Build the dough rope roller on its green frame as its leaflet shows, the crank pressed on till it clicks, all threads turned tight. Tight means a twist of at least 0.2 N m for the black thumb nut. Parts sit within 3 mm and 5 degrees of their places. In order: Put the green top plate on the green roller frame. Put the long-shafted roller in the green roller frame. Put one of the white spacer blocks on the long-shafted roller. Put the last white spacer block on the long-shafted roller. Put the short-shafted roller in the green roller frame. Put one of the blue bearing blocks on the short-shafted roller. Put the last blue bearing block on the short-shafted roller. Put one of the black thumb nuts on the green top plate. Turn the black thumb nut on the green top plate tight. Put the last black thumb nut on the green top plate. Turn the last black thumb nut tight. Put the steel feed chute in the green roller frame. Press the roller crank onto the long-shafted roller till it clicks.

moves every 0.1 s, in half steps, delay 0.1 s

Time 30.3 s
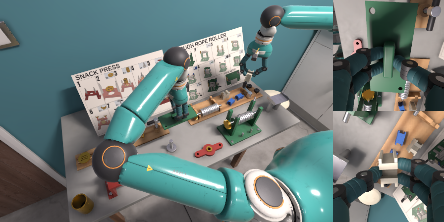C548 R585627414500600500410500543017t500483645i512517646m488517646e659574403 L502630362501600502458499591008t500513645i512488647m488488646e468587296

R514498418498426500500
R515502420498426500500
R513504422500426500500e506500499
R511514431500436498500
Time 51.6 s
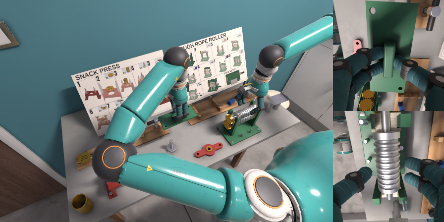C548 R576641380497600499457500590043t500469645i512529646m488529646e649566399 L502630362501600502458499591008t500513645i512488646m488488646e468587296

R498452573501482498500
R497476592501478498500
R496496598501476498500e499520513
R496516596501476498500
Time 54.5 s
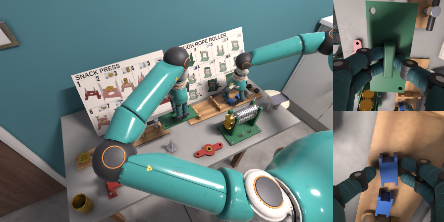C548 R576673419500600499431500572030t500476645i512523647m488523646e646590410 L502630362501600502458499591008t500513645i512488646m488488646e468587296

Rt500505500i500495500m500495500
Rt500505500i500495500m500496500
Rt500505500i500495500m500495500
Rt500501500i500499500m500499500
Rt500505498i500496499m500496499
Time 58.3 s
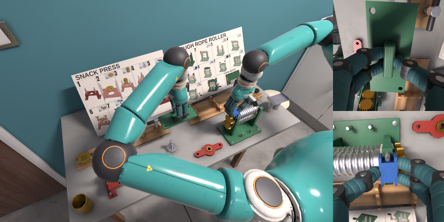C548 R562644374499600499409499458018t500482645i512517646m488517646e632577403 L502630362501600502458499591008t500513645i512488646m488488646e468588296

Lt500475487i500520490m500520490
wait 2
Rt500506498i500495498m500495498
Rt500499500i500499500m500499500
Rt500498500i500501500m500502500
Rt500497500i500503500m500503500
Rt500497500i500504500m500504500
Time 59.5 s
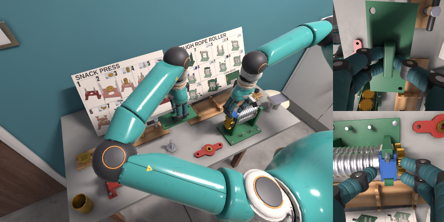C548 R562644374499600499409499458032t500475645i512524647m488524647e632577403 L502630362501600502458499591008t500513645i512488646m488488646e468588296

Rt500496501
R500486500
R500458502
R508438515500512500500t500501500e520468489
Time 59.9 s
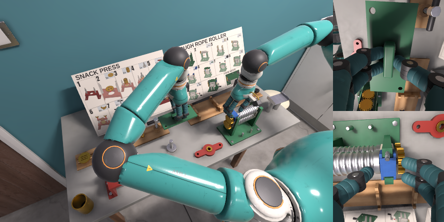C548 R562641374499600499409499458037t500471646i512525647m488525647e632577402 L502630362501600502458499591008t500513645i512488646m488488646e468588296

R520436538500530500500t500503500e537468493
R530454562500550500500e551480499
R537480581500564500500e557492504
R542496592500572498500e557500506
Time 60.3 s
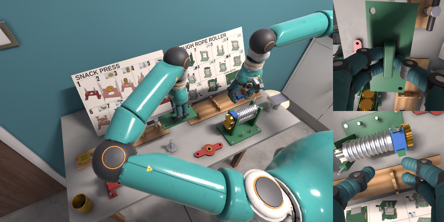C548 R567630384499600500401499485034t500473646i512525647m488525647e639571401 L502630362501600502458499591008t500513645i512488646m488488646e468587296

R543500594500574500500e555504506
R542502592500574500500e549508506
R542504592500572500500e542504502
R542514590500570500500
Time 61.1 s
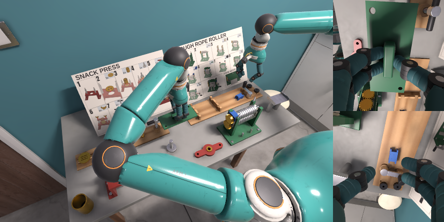C548 R586638422500600499437501578034t500474646i512525647m488525647e658575404 L502630362501600502458499591008t500513645i512488646m488488646e468587296

R512580530502522500500e503528512
R506578517502514500500e499526511
R502572508e498522509
R500550500
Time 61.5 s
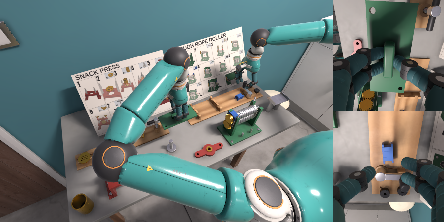C548 R588655428500600500451500587034t500474646i512525647m488525647e659582406 L502630362501600502458499591008t500513645i512488646m488488646e468588296

R500522498
hold
hold
R502520500
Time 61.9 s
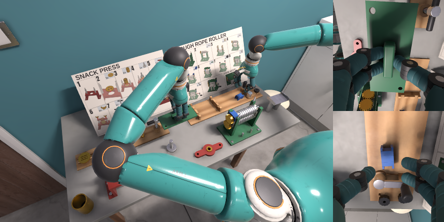C548 R588659428500600500450500587034t500474646i512525647m488525647e658584407 L502630362501600502458499591008t500513645i512488646m488488646e468587296

R504540501499498502500
R504550501
R502546500
R500540498
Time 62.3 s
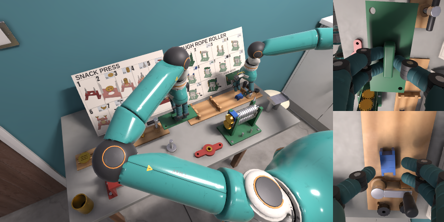C548 R589668428499600499450500586034t500474646i512525647m488525647e659587408 L502630362501600502458499591008t500513645i512488646m488488646e468587296

R500530500
R500516500
hold
R500500500
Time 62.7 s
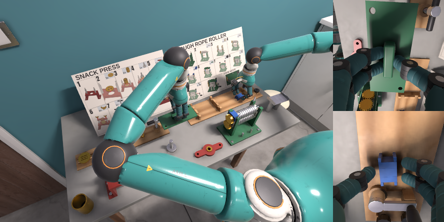C548 R589673428499600500450500586034t500474646i512525647m488525647e658591409 L502630362501600502458499591008t500513645i512488646m488488646e468587296

hold
Rt500505500i500496500m500496500
Rt500506500i500495500m500495500
Ri500495500m500495500
Rt500506500i500495500m500495500
Rt500506500i500495500m500495500
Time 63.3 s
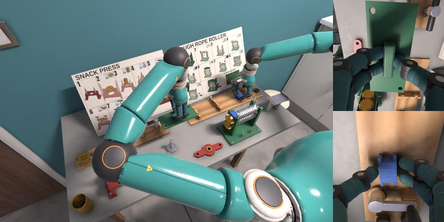C548 R589673428499600500450500586025t500479646i512521647m488521647e658591409 L502630362501600502458499591008t500513645i512488646m488488646e468587296

Rt500506500i500495500m500495500
Rt500503499i500498499m500498499
Rt500507497i500495498m500495498
Rt500512494i500491496m500491496
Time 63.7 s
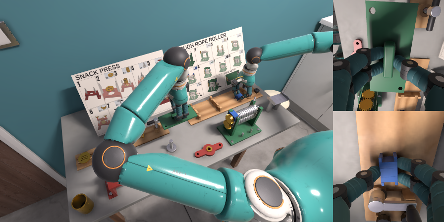C548 R589673428499600500450500586020t500482646i512519647m488519647e658591409 L502630362501600502458499591008t500513645i512488646m488488646e468587296

Rt500514494i500490496m500490496
R500496500i500489497m500489497
R500472500
R500444500e506470490
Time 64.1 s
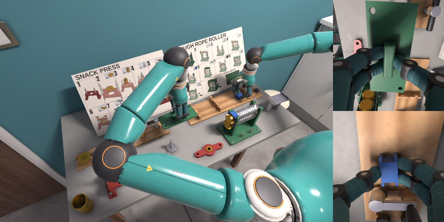C548 R589672428500600499450500586018t500483645i512518646m488518646e658591409 L502630362501600502458499591008t500513645i512488646m488488646e468587296

R501426498
R501418496500498498500
R500414492500492498500
R501414487500486500500
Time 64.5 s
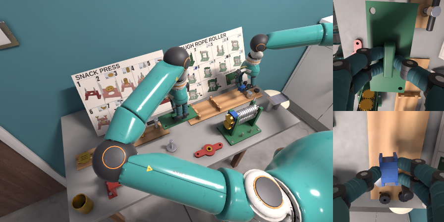C548 R589656427500600500448500586018t500483645i512518647m488518647e660584407 L502630362501600502458499591008t500513645i512488646m488488646e468588296

R502416477500476500500e510462483
R501418465500464500500
R502430450500450498500
R503446437500438498500
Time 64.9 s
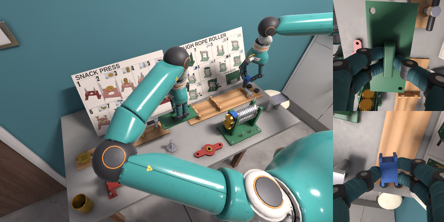C548 R589637421499600500431500572018t500483645i512518647m488518647e662576404 L502630362501600502458499591008t500513645i512488646m488488646e468587296

R504464433500430500500
R503480431500428500500e509490494
R503492429498428499500e503492495
R501498430498430499500e500496498
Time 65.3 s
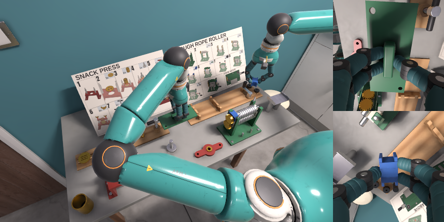C548 R589630406500600500404500527018t500483645i512518647m488518647e664574402 L502630362501600502458499591008t500513645i512488646m488488646e468587296

R501502432500430500500e498500500
R501504432500430500500e496500501
R504516441498440499500e493504504
R503528454498452499500e491508506
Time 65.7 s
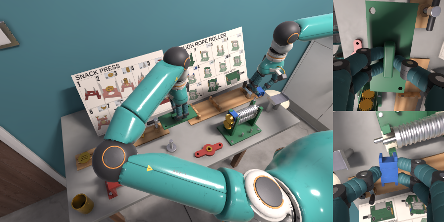C548 R589631391500600499403500475018t500483645i512518647m488518647e664573402 L502630362501600502458499591008t500513645i512488646m488488646e468587296

R500536475498472500500
R500536492
R500524500
R500508500
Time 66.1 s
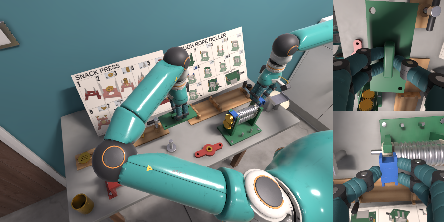C548 R590638386501600498409500458018t500483645i512518647m488518647e662575403 L502630362501600502458499591008t500513645i512488646m488488646e468587296

hold
hold
R502506501499500502500
R502512501497502505500
R502516501
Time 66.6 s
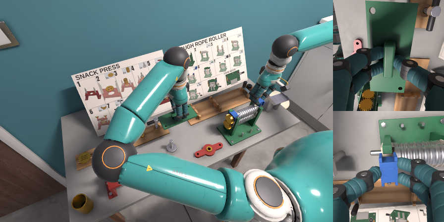C548 R590639386500600498409499459018t500483645i512518647m488518647e663576404 L502630362501600502458499591008t500513645i512488646m488488646e468587296

R500516500
R500516500
R500516500
hold
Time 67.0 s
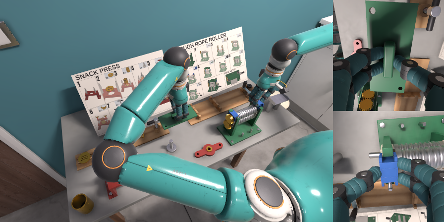C548 R590643386499600497409497459018t500483645i512518647m488518647e664578404 L502630362501600502458499591008t500513645i512488646m488488646e468587296

hold
hold
Rt500509497i500492497m500492497
Rt500503499i500497499m500497499
Rt500499500i500501500m500501500
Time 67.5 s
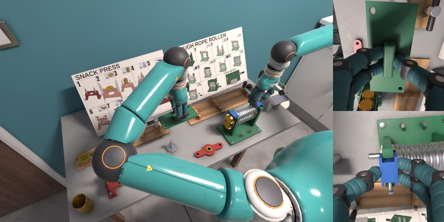C548 R590644386499600497409497459018t500483645i512518647m488518647e664579404 L502630362501600502458499591008t500513645i512488646m488488646e468587296

Rt500498500i500502500m500502500
Rt500497500i500504500m500504500
Rt500496500i500505500m500504500
Rt500494500i500506500m500505500
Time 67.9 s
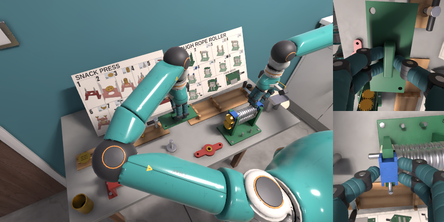C548 R590644386499600497409497459023t500480646i512520647m488520647e664579404 L502630362501600502458499591008t500513645i512488646m488488646e468587296

Ri500504500
hold
hold
R500496500 L504498501
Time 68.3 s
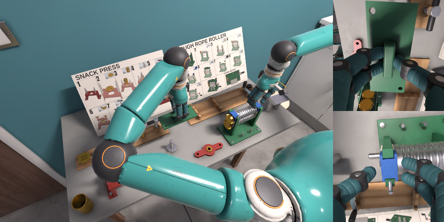C548 R590644386499600497409497459033t500474646i512525647m488525647e664579404 L502630362501600502458499591008t500513645i512488646m488488646e468587296

R500472500 L533498508
R503446503 L564498517
R513436526e519478485 L588498521498500500500
R525442549502498500500e531486486 L601498524
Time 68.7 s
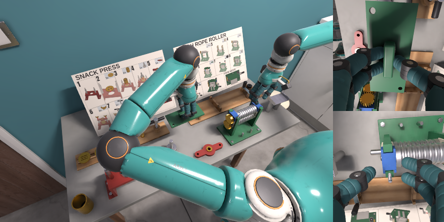C548 R590636387499600497409497459034t500474646i512525647m488525647e664577403 L512630364501600502458499591008t500513645i512488646m488488646e469587301

R535464572e541500490 L608498526
R541488587 L608496526498500499500
R543500594501500498500 L608498526
R543502594 L606498527e560482580
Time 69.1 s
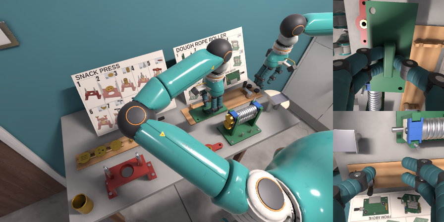C548 R598630404499600497409498459034t500474646i512525647m488525647e673576401 L535629370501600500458501591008t500513645i512488646m488488646e477584320

R542506590504500499500 L604496527500500500500e567480576
R543512588 L606496527498502500500e575482574
R540526585 L608498526
R536540577502500500500 L602500526
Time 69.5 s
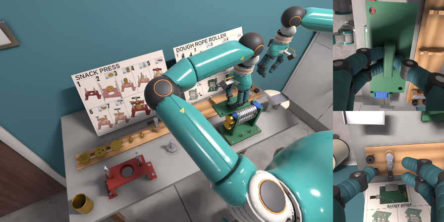C548 R608632424499600499409499459034t500474646i512525647m488525647e679581401 L559629376500600499459501591008t500513645i512488646m488488646e492580337

R528556563 L580512521500500498500
R521570548504500499500 L555522515
R513578534e502524508 L529516507
R507580521e501520506
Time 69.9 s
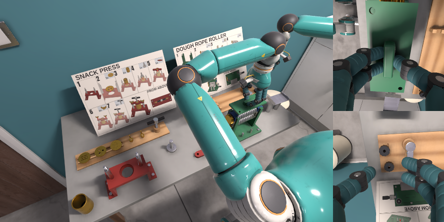C548 R614645436500600500409500458034t500474646i512525647m488525647e681587402 L575632379500600498459502591008t500513645i512488646m488488646e507580348

R504574509
R500562502
R500536502500500500500
hold
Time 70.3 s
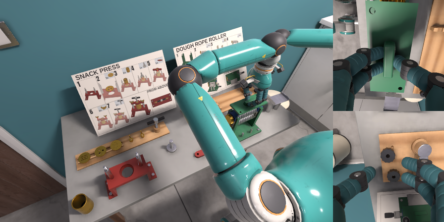C548 R615660438500600500409500458034t500474646i512525647m488525647e681591404 L575632379501600498459502591008t500513645i512488646m488488646e507581348

hold
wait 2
L500506502
L501514506498498500500
L501516504
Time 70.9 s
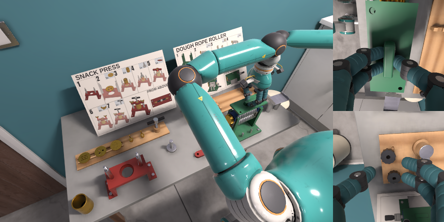C548 R615660439500600500409500458034t500474646i512525647m488525647e681592404 L575633380501600498459502591008t500513645i512488646m488488646e507581348

L500516502
L500518500
L500518500
L500516500
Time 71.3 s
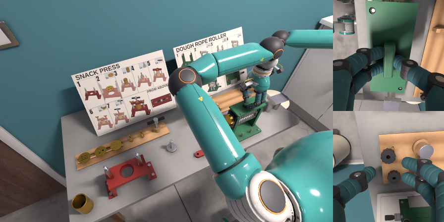C548 R615660439500600500409500458034t500474646i512525647m488525647e681592404 L575637380501600498458503591008t500513645i512488646m488488646e508583349

L500514500
L500510500
hold
hold
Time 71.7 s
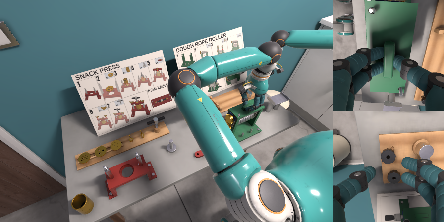C548 R615660439500600500409500458034t500474646i512525647m488525647e681592404 L575640380501600498458502591008t500513645i512488646m488488646e507585350

L500502500t500487494i500510496m500511496
Lt500501500i500501500m500501500
Lt500502500i500499500m500499500
Lt500502500i500497500m500497500
L500502500t500503500i500496500m500496500
Lt500507500i500491500m500491500
Lt500508500
